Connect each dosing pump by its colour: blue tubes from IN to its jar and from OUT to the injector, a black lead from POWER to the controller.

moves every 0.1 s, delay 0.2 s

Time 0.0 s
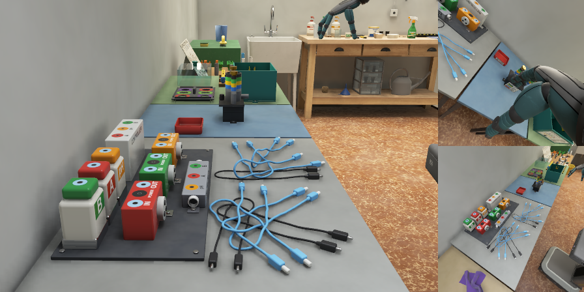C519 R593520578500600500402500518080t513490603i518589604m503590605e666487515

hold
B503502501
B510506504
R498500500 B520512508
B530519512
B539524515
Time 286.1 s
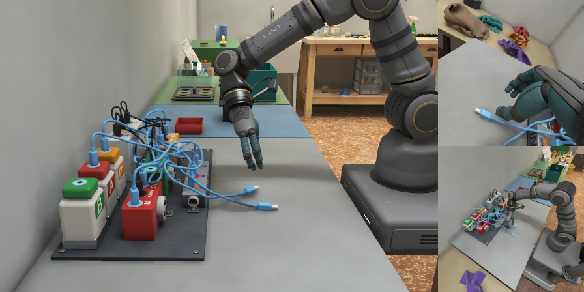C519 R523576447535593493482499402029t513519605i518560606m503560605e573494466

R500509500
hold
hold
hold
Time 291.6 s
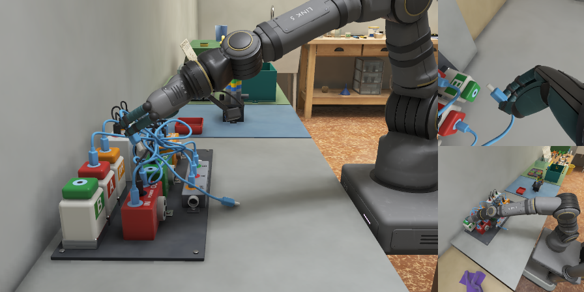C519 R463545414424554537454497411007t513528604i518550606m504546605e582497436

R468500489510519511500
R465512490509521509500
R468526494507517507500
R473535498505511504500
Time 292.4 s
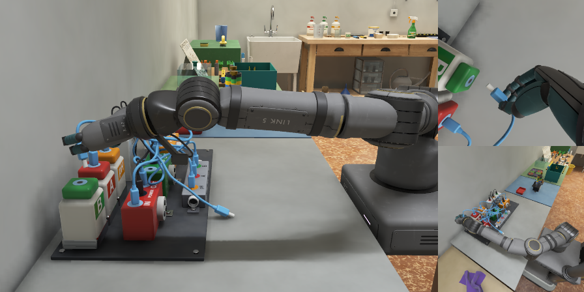C519 R445552412435535567428500431007t513528604i518550606m504545605e570541413

Ri499492497
hold
hold
hold
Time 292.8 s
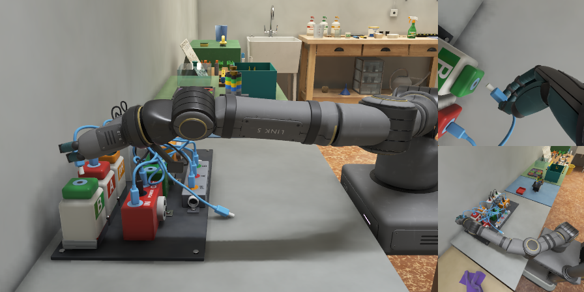C519 R444553412435534568428500431007t514528604i518550606m504545605e569542414

hold
R500499502
hold
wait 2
R500500501505500503500
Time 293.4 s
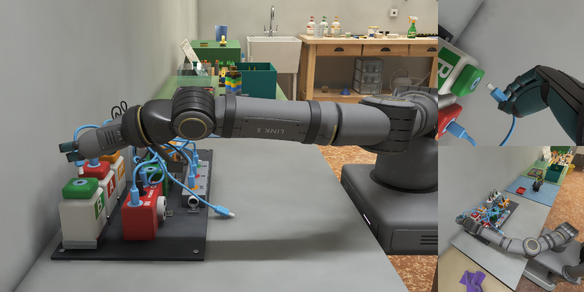C519 R444553413435534568428500431007t514528605i518550606m504545605e569542414

R500502501511500506500
R500503500515500509500
R500504500517500510500
R500504500517500511500
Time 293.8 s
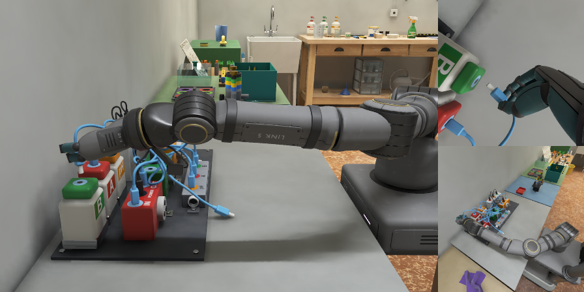C519 R444553413434526570428502431007t514528605i518550606m504545605e570546413

R499504500516500511500
R500503500512500508500
hold
hold
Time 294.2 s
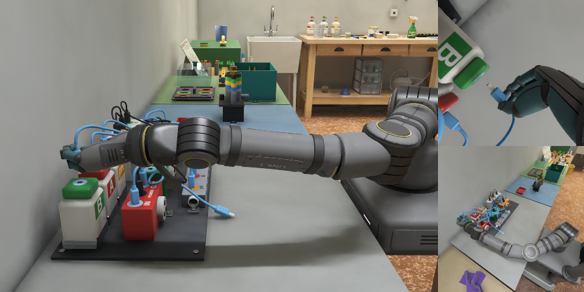C519 R444554413432506573427506432007t514528605i518550606m504545605e570555412

hold
hold
R500503501501500499500
R500507501502501498500
R500510501
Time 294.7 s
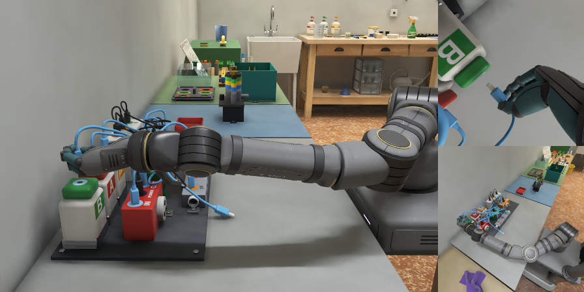C519 R444554412432503573427507432007t514528605i518550606m504545605e571557412

R499510501
R499510501
R499511501
R500509500
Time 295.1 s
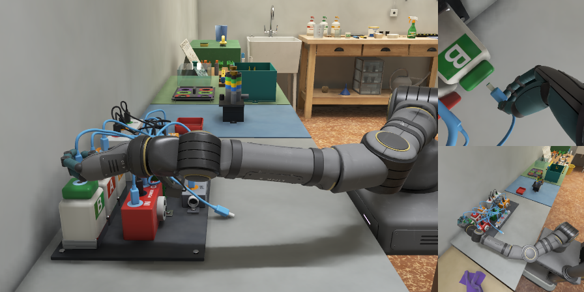C519 R444557413432503574427509433007t514528605i518550606m504545605e570559413

R501506500
Rt500512496i499491497
R501502501t500513496i499490497
Rt500515495i499489496m500496498
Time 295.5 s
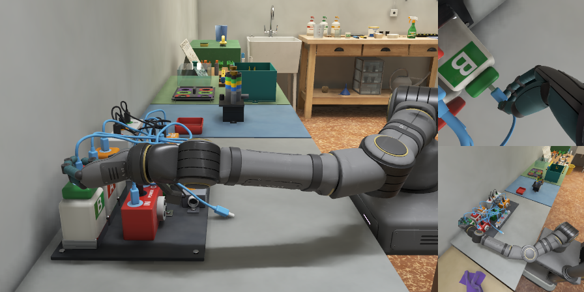C519 R444559412432503574427509433007t514528605i518550606m504545605e570560413

Rt501516495
Ri500488496
hold
Rt501519493i500486495m501494498
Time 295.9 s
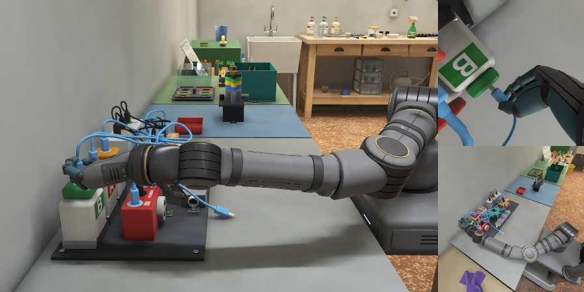C519 R444559412432502574427509432006t513528605i517550606m503544605e571560413

R500504501t502526489i499481492m501492497
R500508502t503527488i499480491m501491496
R500511503
R500513503t502527487
R500512503
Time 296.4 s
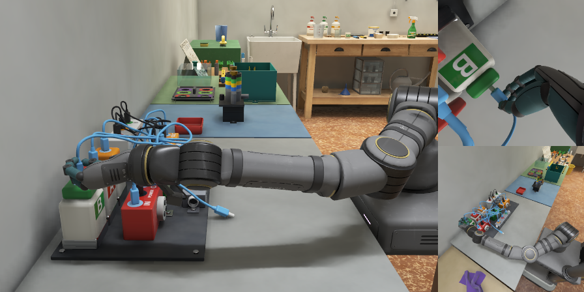C519 R444560412432502574427509432005t514528605i518549606m504544605e571561413

R500514504
R500513503
R500513502
R500512502
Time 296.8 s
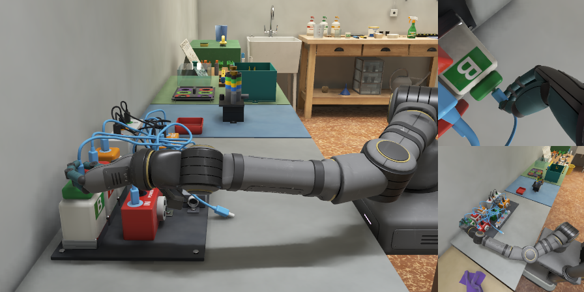C519 R444561412432501573427508432005t513529604i517550606m504544605e571562413

R500512502
hold
hold
R498507502
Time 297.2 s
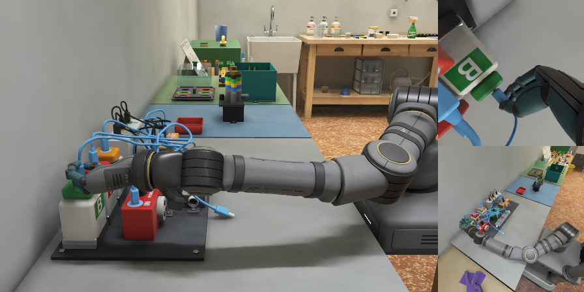C519 R445561412432501573427508432005t512529604i517550606m504544605e571563413

R497502502
R496500501
R497499501
R498499501
hold
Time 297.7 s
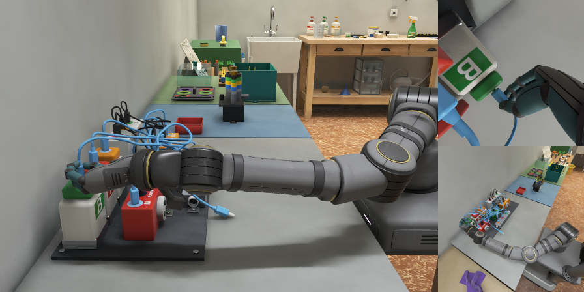C519 R444561412432502574427509432005t513529604i517550606m504544605e570562413

hold
Rt503527488
Rt502519492i500486494m499496497
Rt500505498i500498498m499505499
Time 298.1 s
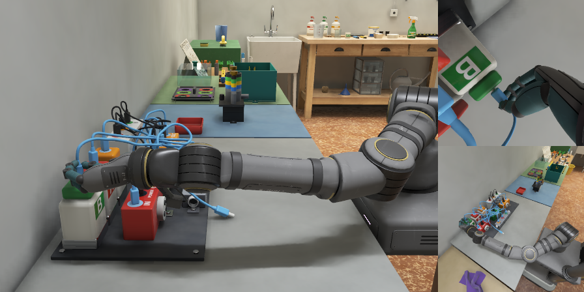C519 R444561412432503574427509433005t513529604i517550606m505544605e570561413

Rt499494500i500506499m499512500
Rt499493500i500507499m500513501
Rt499492500i500507499m500510501
Ri500504500m500504500
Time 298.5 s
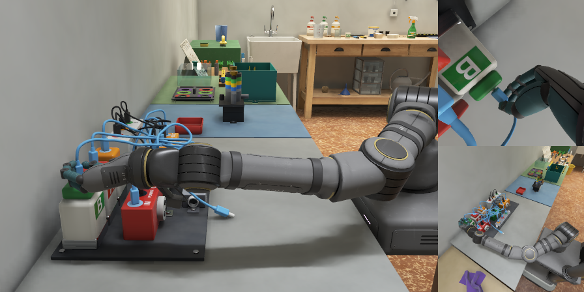C519 R444561412432503574427509433016t513525604i517554605m503553605e570561413

Rt500498500i500501500m500501500
Rt501500500
hold
R500499502499500500500
R500498502496499498500
R500497502492498495500
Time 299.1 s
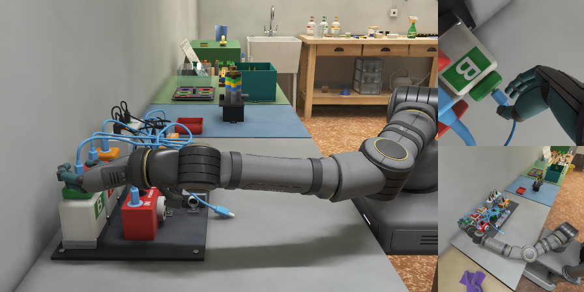C519 R444561412432503574427509433024t513521604i518557605m504558605e570561413

R501497501489498494500
R501497502487498493500e504469495
R501497502486498493500
R501497502486498492500
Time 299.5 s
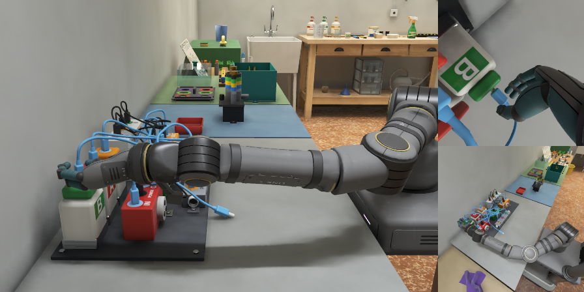C519 R444560412432511572428507431024t513521604i518557605m504558605e571555412

R501496501486498492500
R501496501487498492500
R501497501490498494500
hold
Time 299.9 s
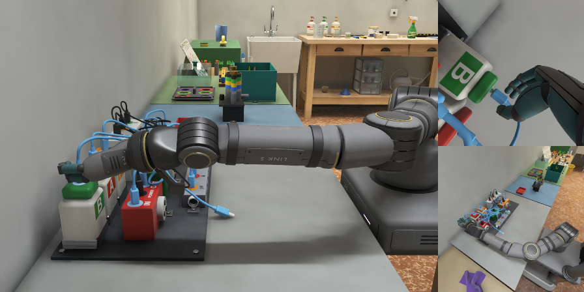C519 R444560413432527568430502429024t513521604i518557605m504558605e571545412

hold
hold
hold
hold
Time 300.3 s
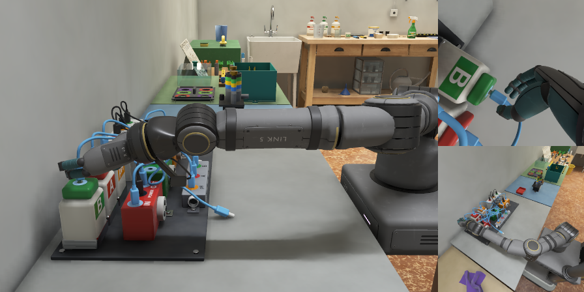C519 R444560413432534565431500428024t513521604i518557605m504558605e571541412

Rt500504500i500497500m500495500
hold
Rm500495500
Rt500503500i500497500m500495500
Rt500503500i500497500m500495500
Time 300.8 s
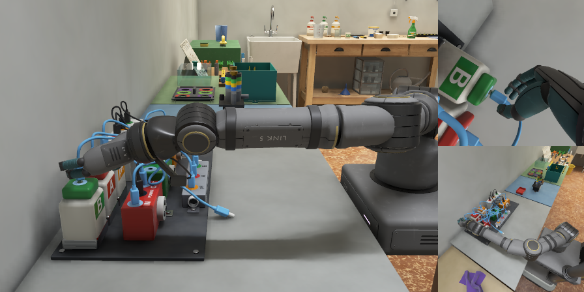C519 R444560413432535565431500428018t513524604i518555605m504554605e571541412

Ri500497500m500495500
Rt500503500i500497500m500495500
Rt500503500i500498500m500495500
Rt499499500i500501500m500495500
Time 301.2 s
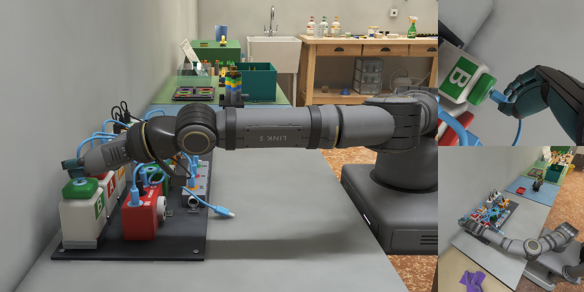C519 R444560413432535565431500428011t513527604i518552605m504548605e571541412

Rt500503499i500498499m500498499
Rt500509498i500494499m500497498
Rt501515496i500491498m500495497
Rt501515495i500491497
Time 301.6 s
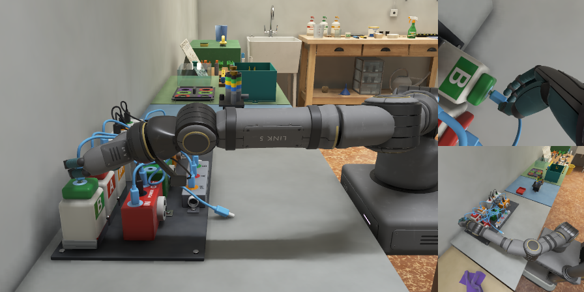C519 R444560413432535565431500428008t513527604i518551605m503546606e571541412

Rt501515495i499491497m501494497
Ri499491497m501494497
Rt501512496i499493498m501495498
Rt501510497i500494498
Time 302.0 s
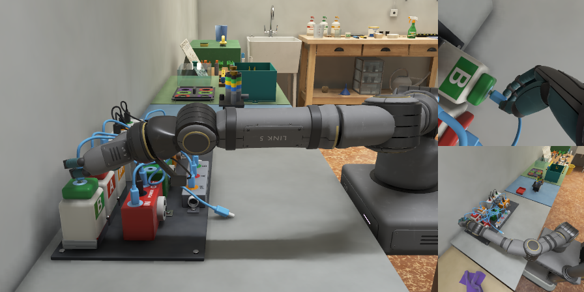C519 R444560413432535565431500427006t513529604i518550605m504546606e571541412

Rt500507498i500496499m500496499
Ri500495498m500496498
Rt501509497i499494498
Rt501511497i499493498m500495498
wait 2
R500502502
R500504502
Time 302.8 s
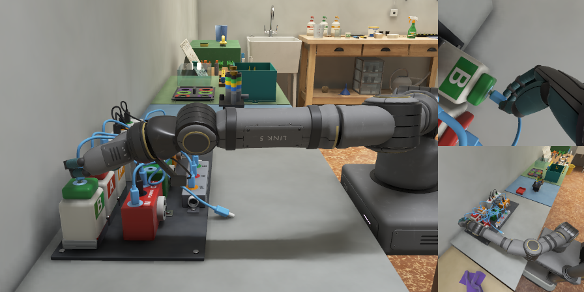C519 R444560412432535565431500427006t513529605i517550605m504545606e571541412

R500509504t500508498i500495499m500496498
R500513505
R500516507
R500519507i500494498
